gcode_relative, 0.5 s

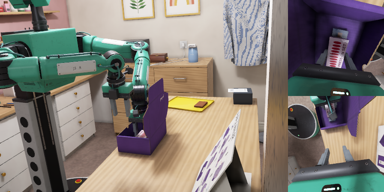R 638 -222 223, -2 12 -99, 99 12 -1, 45. L 608 -22 35, 1 0 -100, -99 -11 -1, 54. Base. Camera 1219 -1078 586, -47 84 -28, 88 46 -8

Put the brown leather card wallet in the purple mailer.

T2 G91 G1 X-0.2 Y0.7 Z12.3 A0.0 B0.0 C0.0 S69.9
